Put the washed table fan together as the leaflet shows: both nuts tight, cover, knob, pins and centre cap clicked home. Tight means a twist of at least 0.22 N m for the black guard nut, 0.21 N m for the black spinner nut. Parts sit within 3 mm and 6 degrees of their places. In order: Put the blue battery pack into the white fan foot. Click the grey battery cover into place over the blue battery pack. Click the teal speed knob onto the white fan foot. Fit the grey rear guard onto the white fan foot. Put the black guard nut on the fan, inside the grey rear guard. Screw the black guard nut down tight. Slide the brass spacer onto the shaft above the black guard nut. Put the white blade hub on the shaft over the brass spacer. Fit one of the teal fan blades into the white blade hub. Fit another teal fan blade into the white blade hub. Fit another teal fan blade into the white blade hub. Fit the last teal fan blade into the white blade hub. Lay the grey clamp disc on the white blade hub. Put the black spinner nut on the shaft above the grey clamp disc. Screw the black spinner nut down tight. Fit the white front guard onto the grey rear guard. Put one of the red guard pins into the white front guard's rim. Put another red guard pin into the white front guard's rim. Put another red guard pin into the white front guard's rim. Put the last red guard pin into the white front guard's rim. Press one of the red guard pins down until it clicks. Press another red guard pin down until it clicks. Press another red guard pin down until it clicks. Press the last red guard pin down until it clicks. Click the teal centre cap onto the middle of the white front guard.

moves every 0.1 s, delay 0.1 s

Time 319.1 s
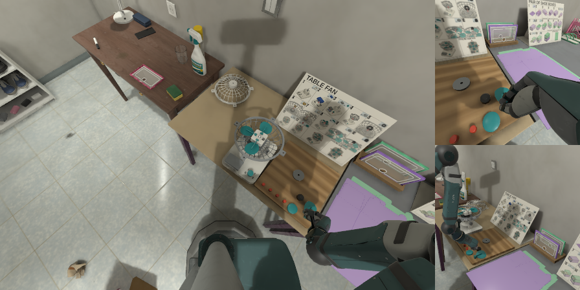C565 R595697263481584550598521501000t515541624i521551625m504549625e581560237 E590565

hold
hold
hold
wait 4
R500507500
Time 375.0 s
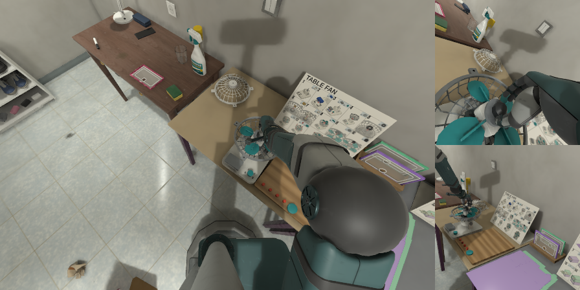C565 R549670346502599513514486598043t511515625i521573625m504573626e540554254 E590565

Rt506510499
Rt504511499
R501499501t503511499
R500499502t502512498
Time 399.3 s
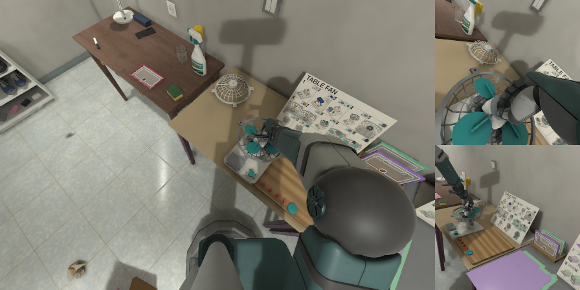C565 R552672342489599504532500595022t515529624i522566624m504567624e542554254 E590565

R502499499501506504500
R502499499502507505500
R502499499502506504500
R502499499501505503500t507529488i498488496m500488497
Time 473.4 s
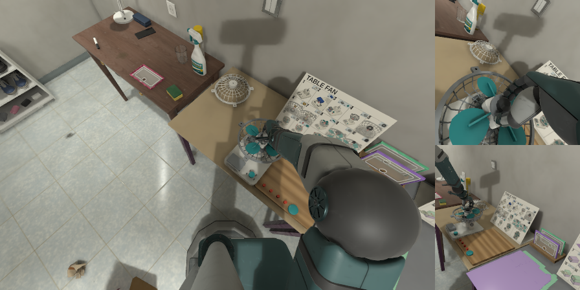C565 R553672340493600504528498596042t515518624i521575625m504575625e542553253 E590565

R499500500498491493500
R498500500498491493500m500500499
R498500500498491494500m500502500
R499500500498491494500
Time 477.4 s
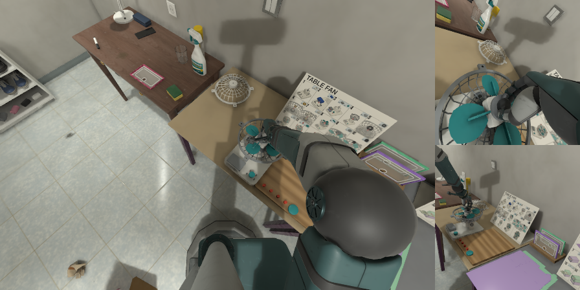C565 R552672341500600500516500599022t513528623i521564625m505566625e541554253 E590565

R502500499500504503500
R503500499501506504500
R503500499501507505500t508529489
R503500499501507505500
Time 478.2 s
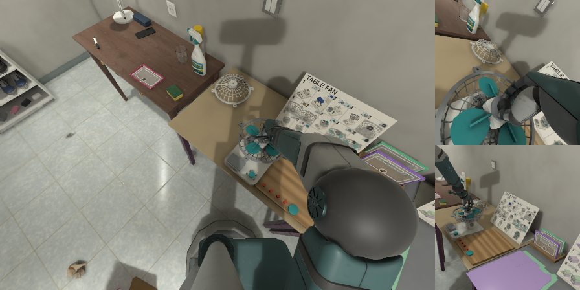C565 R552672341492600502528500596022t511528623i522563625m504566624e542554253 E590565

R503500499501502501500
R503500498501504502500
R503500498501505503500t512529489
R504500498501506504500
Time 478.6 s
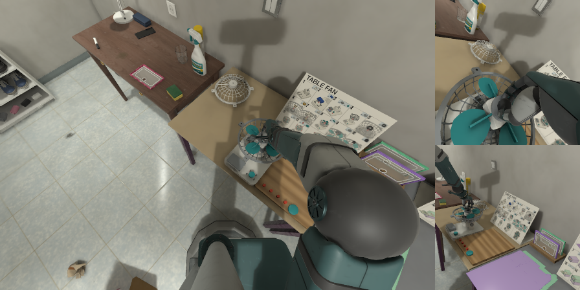C565 R552672341491600504530499595022t512528623i522563625m504566624e542554253 E590565

R504500498501506504500
hold
R503500498500503502500
hold
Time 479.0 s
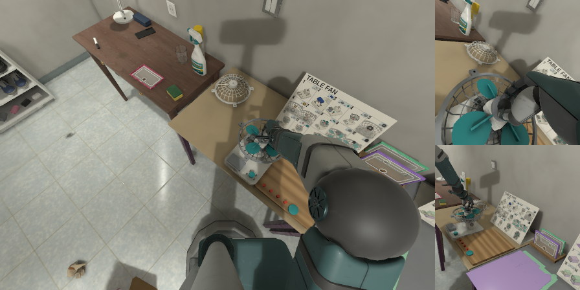C565 R552672341487599506535499594021t513528623i522563625m504566624e542553253 E590565

hold
R503500498500503502500t513529489
R504500498501505503500
R504500498501506504500
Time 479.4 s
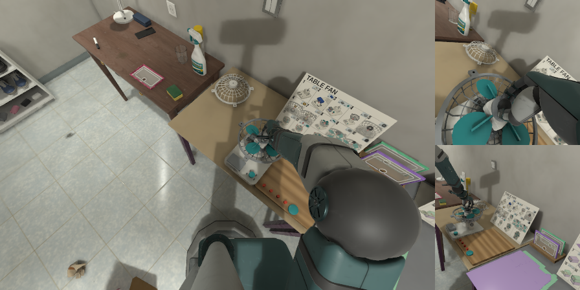C565 R552672341486599507537499593021t513528624i522563625m504566624e542553253 E590565

R504500498501506504500
hold
hold
Rt508523492i499487495m500492498
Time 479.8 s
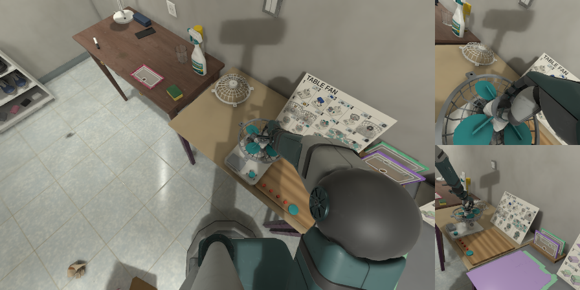C565 R552672341483598509541499591021t515528624i522562625m504566623e542553253 E590565

Rt503508499i499496499m500497500
Rt500499500i500501500m500501500
Rt500497500i500503500m500503500
Rt500495499i500505499m500505500
R502500498t500491500i499511500m500511501
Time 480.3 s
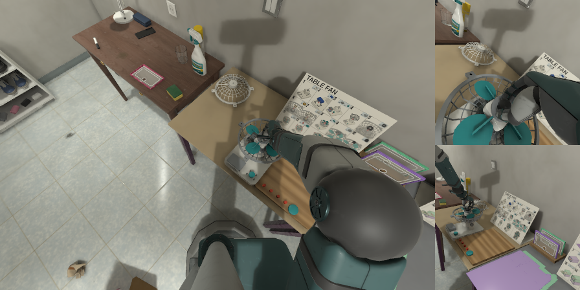C565 R552672341483598509542499591026t516525624i522565625m504567623e542553253 E590565

Rt499492500i499512500m500513502
Rt500496500m500513502
R499500500i500502500m500506501
Rt500501500i500498500m500497500
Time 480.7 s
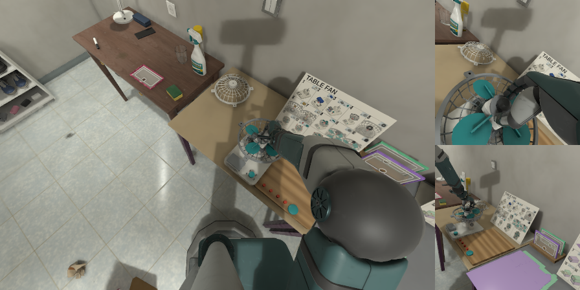C565 R553672340483598509543500590046t515517624i521577625m504580625e542553253 E590565

Rm500493500
R500500500
hold
hold
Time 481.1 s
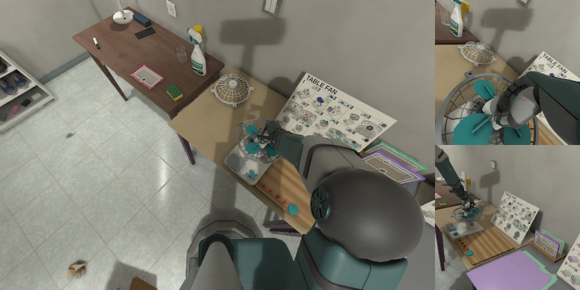C565 R553672340482598509543500590043t515518624i521575625m504576625e542553253 E590565

R501500499
hold
R500500500m500498500
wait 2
R499500500499498499500
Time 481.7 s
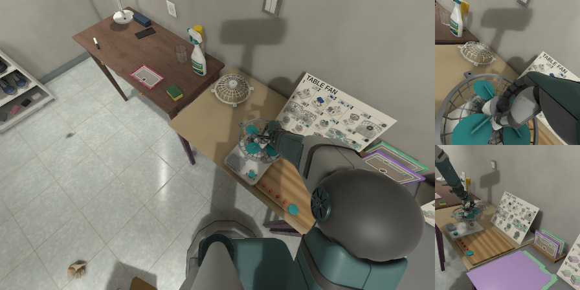C565 R553672341483598509543500590042t515518624i521575625m504576626e542553253 E590565

R499500500499495497500
R498500500499493495500
R498500500499491493500m501498499
R498500500498490493500
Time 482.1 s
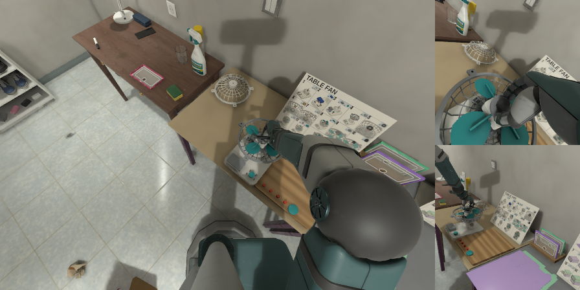C565 R553672340487599506536499593042t515518624i521575625m504576626e542553253 E590565

R498500500498490493500
R499499500499490493500
R499499500499491493500
R498500500498491493500m500500501
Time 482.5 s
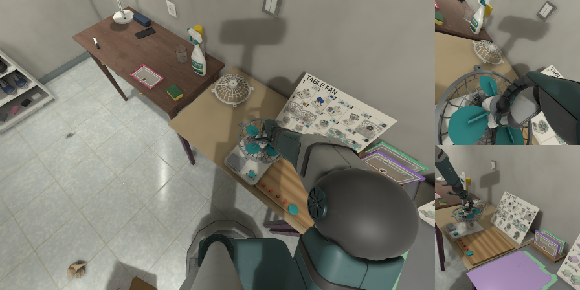C565 R553672340498600503521498598041t515518624i521575625m505574625e542553253 E590565

R498500500498490493500m499501500
R498500500499490493500m499501500
R498500500499491493500
R499500500499492495500
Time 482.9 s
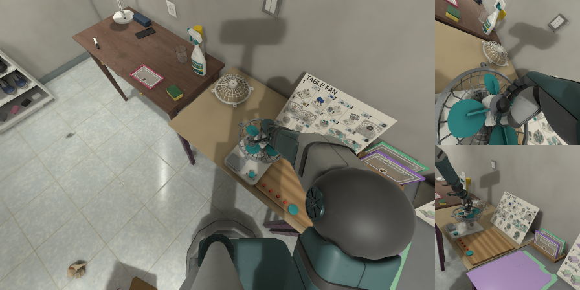C565 R552672340508600501507498600042t515518624i521575625m504575625e541553253 E590565

R499500500499494496500
R499500500499496498500
hold
R500499500500500500500
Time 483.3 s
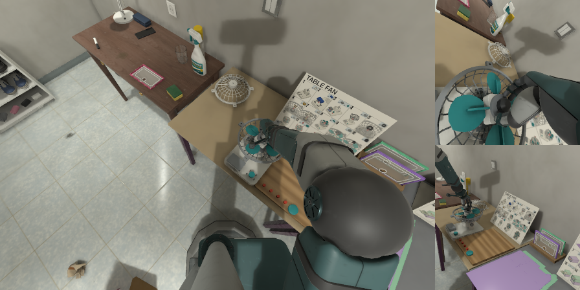C565 R552672341513599500499500600042t515518624i521575625m504575625e540554254 E590565

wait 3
Rt500504500i500496500m500496500
hold
Ri500495500m500496500
Rt500503500i500496500m500496500
Rt500503500i500495500m500496500
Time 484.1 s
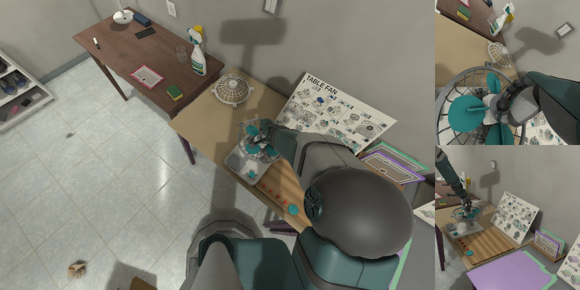C565 R552672341513599500499500600035t515522624i521572625m504571625e540554254 E590565

Ri500495500m500496500
Rt500503500i500495500m500496500
Rt500499501i500494500m500496501
Rt500498500i500493499m500499500
Ri500492499m500501500
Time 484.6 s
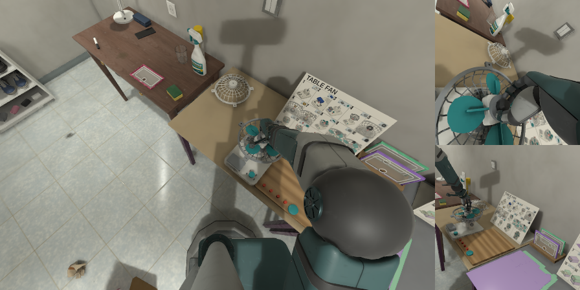C565 R552672341513599501499499600029t515523625i521568626m504566626e540553253 E590565

Ri500495500
Rt501513498i499492498m501495499
Rt502525494i499485495m501490497
Rt503532489i499479491m501488496
R501502499500501501500
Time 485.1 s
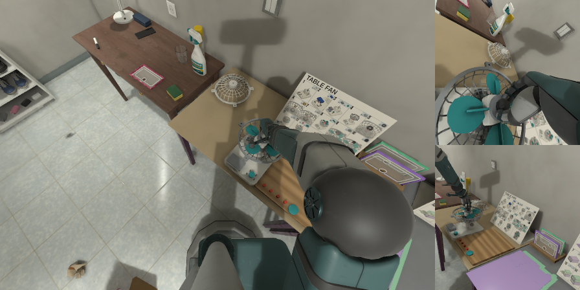C565 R552672341513599501499499600024t516525624i521564626m504565625e540553253 E590565

R501502499500503502500t502530489i499478491m500488495
R501501499500504503500
R502501499500506504500
R502501499500507505500
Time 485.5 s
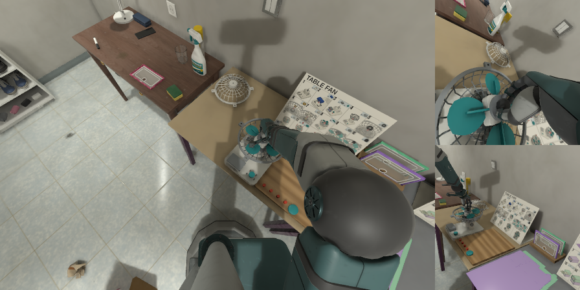C565 R552672341510599500503499600022t516527624i522563625m504565625e541554254 E590565

R502501500500507505500
R502501500500507505500
R502501499500506504500
R502501499500504503500
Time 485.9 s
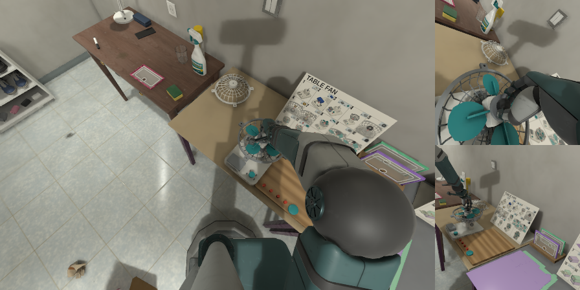C565 R552672341503600500513500599022t514527624i523563625m504564625e541554254 E590565

hold
hold
R502501499501502501500t506529489i497480492
R502501499501504503500
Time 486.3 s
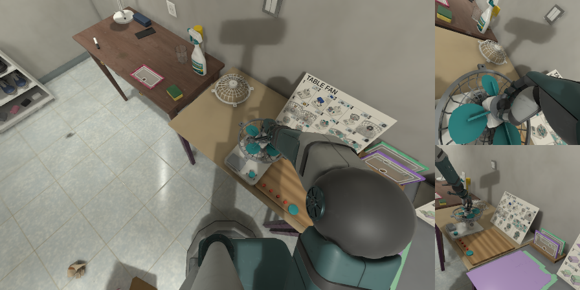C565 R552672341501600500516500599022t513527624i523563625m504565625e541554254 E590565

R502501499501506504500
R503501499501507505500
R503501499501507505500t508529489
R503501499500506504500
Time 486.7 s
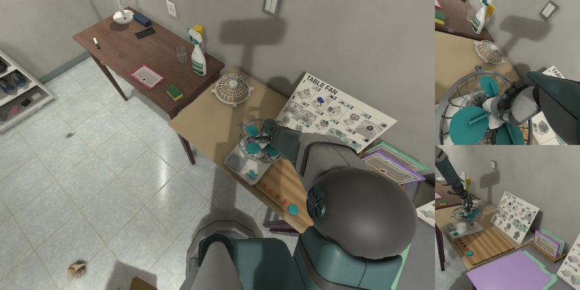C565 R552672341496600502523499597022t512527624i521563625m504565625e542554253 E590565

hold
R503501499500502501500t510529489m501487496
hold
hold
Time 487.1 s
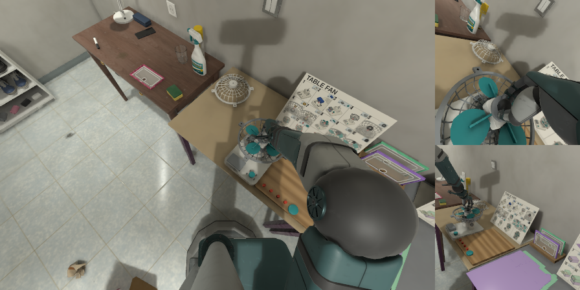C565 R552672341493600502527500596021t512527624i521562625m504565625e542554253 E590565

hold
R503501498500502501500t510530489
R503501498500504502500
R503501498501505503500
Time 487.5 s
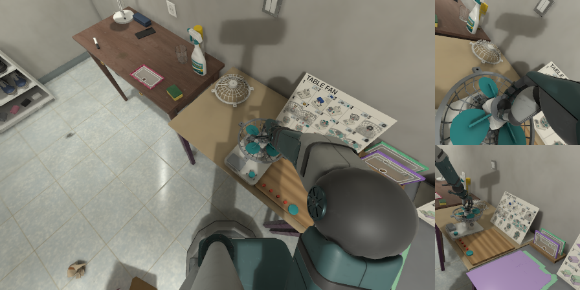C565 R552672341492600503528500596021t513527624i521562625m505565625e542554253 E590565

R503501498501506504500
R503501498501506504500
R503501498500505503500t511530489
hold
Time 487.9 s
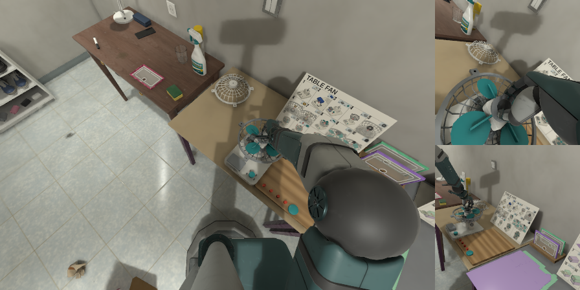C565 R552672341488599505534499594021t513527624i521562625m505565625e542554253 E590565

R503501498
R503501498500502501500
hold
Rt512531488
hold
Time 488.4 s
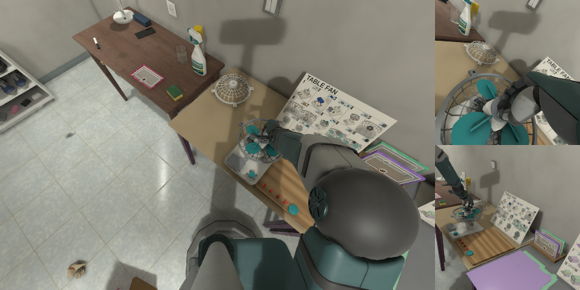C565 R552672341487599506535499594021t513527624i521561625m505565624e542554253 E590565

R503501498500503502500
R503501497500505504500
R503501497501507505500
R504501497501506504500
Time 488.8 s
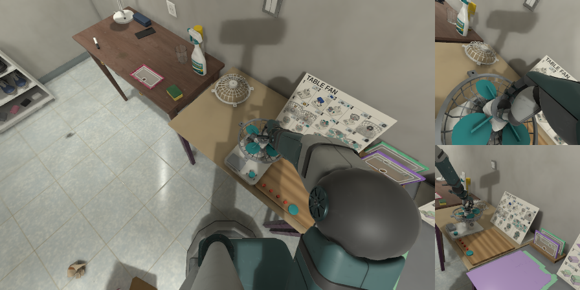C565 R552672341485599507538499592021t514527624i521561625m505565624e542553253 E590565

R503501497500504503500
hold
Rt512531488i499482493m499488497
hold
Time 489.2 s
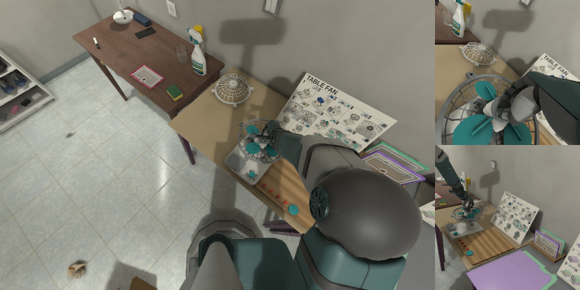C565 R552672341483598509541499591021t516527624i521561625m505564624e542553253 E590565

hold
R503501498500504503500
R503501498501505504500
R502501498501505504500
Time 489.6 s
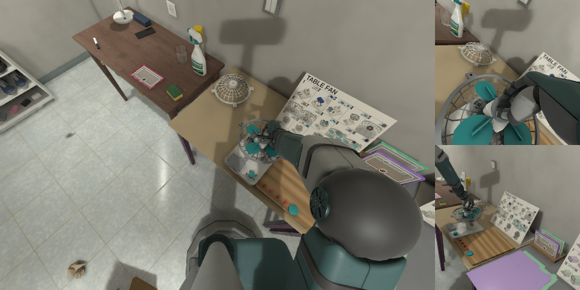C565 R553672341482598510543499590020t517527624i523560625m504564624e543553253 E590565

R502501498500505503500
Rt508531488m500490498
R502501498500503502500
hold
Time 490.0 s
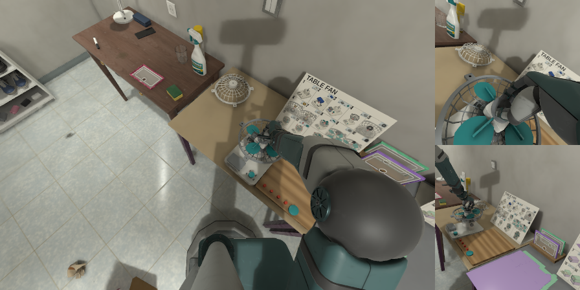C565 R553672341480597511546499589020t517527624i523560625m504564624e543553253 E590565

hold
Rt506524492i498487495m500492499
Rt502508498i499496499m500497500
Rt500499500i500501500m500501500
Rt500497500i500503500m500503500
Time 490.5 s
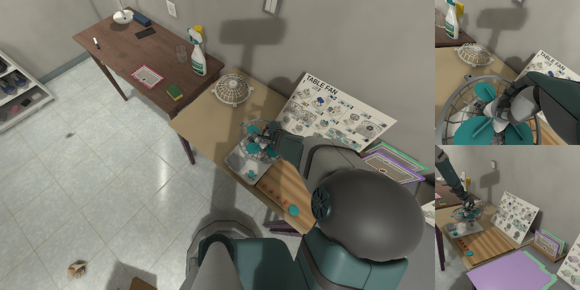C565 R553672341480597512547499588021t517526624i523561625m504564624e543553253 E590565

Rt500496500i500505500m500505501
Rt499491500i500515500m500513502
Rt499493500i499515499m500515502
Rt499496500i499509500m500516502
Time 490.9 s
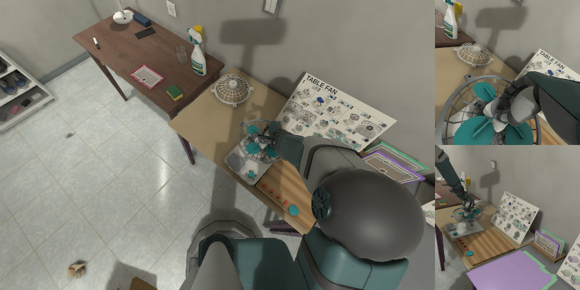C565 R553672341479597512548500588031t517521624i523567626m504568623e543553253 E590565

R499502501t499500500i498501500m499513502
R498501501m500502501
Rm500494500
Rm500492500
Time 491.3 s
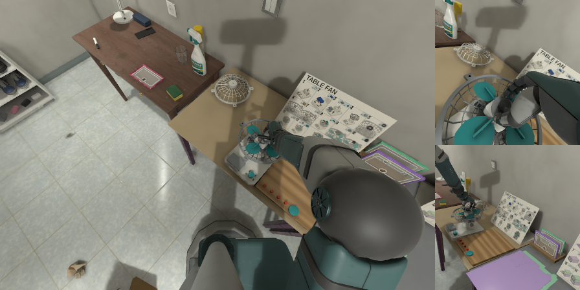C565 R553672341479597511548500588047t515517624i521576626m504584626e543554253 E590565

hold
R501500500
Rm500497499
hold
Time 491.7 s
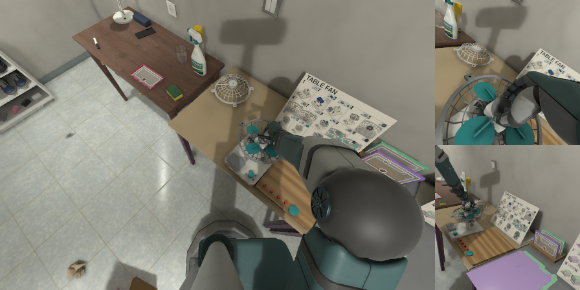C565 R553672341479597512548500588043t515518624i521575626m504577626e543553253 E590565

Rm500497499
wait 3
Rt500495500i500505500m500503500
R500499499t500487500i500513500m500513500
R500494499500499499500t500488500m500515500
R500489500499497498500m500511500
R499488500498492494500m500503500
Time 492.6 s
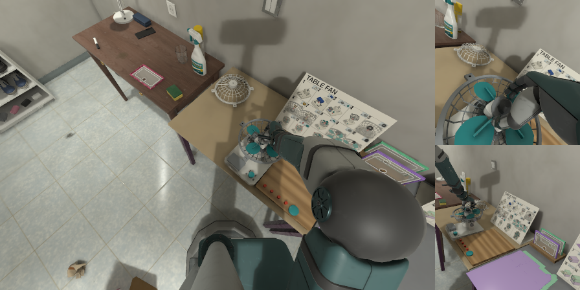C565 R553671340479597511547500588063t515508625i521586626m504586625e543553252 E590565

R499490500497487490500m500499500
R499492500496484488500
R499493500495483488500
R499495500496487491500
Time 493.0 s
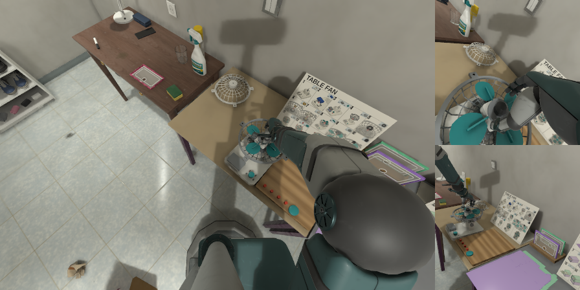C565 R553667340490599505531499595068t515505624i521588626m504589625e542551251 E590565

R500496500498491494500
hold
hold
R500500499500500500500
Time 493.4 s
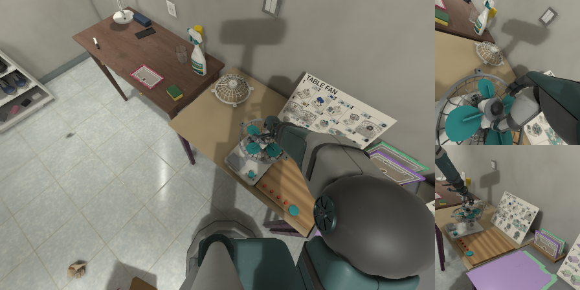C565 R553666340500600500517500598068t515505624i521588626m504589625e541550250 E590565

hold
hold
R500500500
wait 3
R500504499501502501500
R500509499501504503500
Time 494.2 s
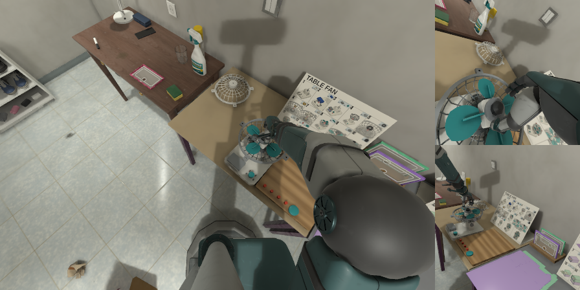C565 R553666340500600500518500598068t515505624i521588626m504589625e541550250 E590565

R500515499502506504500
R501517500502507505500
R501515500
R500510500501502501500
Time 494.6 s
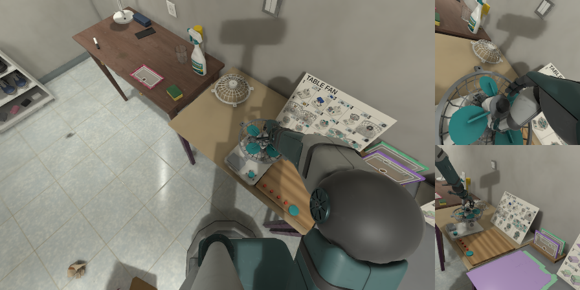C565 R553672340494600503526499596068t515505624i521588626m504589625e542553253 E590565

R500506499
hold
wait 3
Rt500505500i500496500m500495500
hold
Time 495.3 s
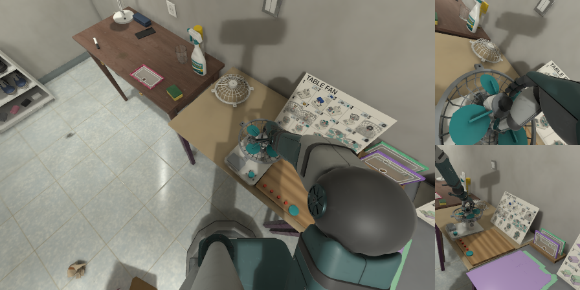C565 R553674340494600503527498596068t515505624i521588626m504589625e542554254 E590565

Rt500505500i500496500m500495500
Rt500504500i500496500m500495500
Rt500504500i500496500m500495500
Rt500504500i500495500m500495500
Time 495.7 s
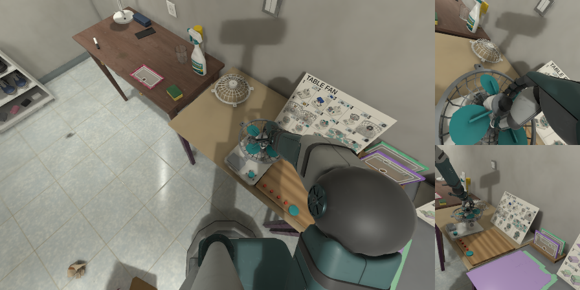C565 R553674340494600504527498596058t515510624i521583626m504583625e542554254 E590565

Rt500504500i500495500m500499500
Rt500499500i500495500
Rt500511499i500494499m500496499
Rt501523496i500486497m500492498
Rt502533493i500480496m500489498
R499500500500499499500
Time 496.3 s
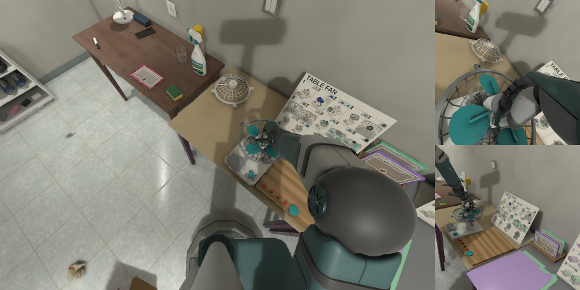C565 R553674340494600503527498596052t517513624i521579625m504581625e542554254 E590565

R499499500500497498500
R498499500499495497500
R498499500499494496500m501490497
R498499500500495497500
